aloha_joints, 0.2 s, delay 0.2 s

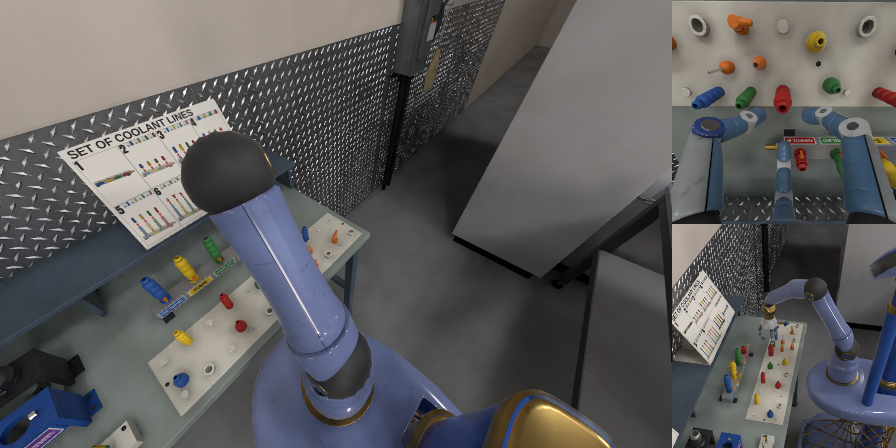R joints -3 24 -29 110 15 50 -95, 455 -151 127, 0 0 -100, 49 87 0, 46, tips 0 -31 146, 27 16 147, -27 15 146. Torso joints 531. Base. Camera -9 90 730, 43 -52 -74, -77 -64 0
[-0.048, 0.419, -0.506, 1.920, 0.264, 0.870, -1.650, 0.33, 0.000, -0.031, 0.146, 0.027, 0.016, 0.147, -0.027, 0.015, 0.146, 0.531, 0.000, 0.000, 0.000]

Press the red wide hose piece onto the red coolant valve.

[-0.040, 0.417, -0.506, 1.927, 0.265, 0.865, -1.659, 0.33, 0.000, -0.031, 0.146, 0.027, 0.016, 0.147, -0.027, 0.015, 0.146, 0.531, 0.000, 0.000, -0.001]
